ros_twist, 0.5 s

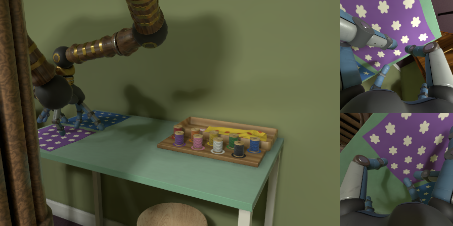R 503 304 831, 0 0 -100, 99 14 0, 72, tips 0 -46 179, 145 0 157, 0 46 179, -146 0 157. L 508 497 831, -1 0 -100, -99 -14 1, 71, tips 0 45 179, 146 0 158, 0 -45 179, -146 0 158. Base. Camera -404 -599 1232, 86 43 -27, 45 -89 0

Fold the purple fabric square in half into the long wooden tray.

right_twist: {linear: {x: 0.000, y: -0.004, z: 0.000}, angular: {x: 0.00, y: 0.00, z: 0.00}}
right_gripper: {position: 0.072}
right_thumb: {thumb_x: 0.000, thumb_y: 0.000, thumb_z: 0.000}
right_index: {index_x: 0.000, index_y: 0.000, index_z: 0.000}
right_middle: {middle_x: 0.000, middle_y: 0.000, middle_z: 0.000}
right_ring: {ring_x: 0.000, ring_y: 0.000, ring_z: 0.000}
left_twist: {linear: {x: 0.001, y: -0.004, z: -0.001}, angular: {x: 0.00, y: 0.00, z: 0.00}}
left_gripper: {position: 0.071}
left_thumb: {thumb_x: 0.000, thumb_y: 0.000, thumb_z: 0.000}
left_index: {index_x: 0.000, index_y: 0.000, index_z: 0.000}
left_middle: {middle_x: 0.000, middle_y: 0.000, middle_z: 0.000}
left_ring: {ring_x: 0.000, ring_y: 0.000, ring_z: 0.000}
cmd_vel: {linear: {x: 0.000, y: 0.000}, angular: {z: 0.000}}
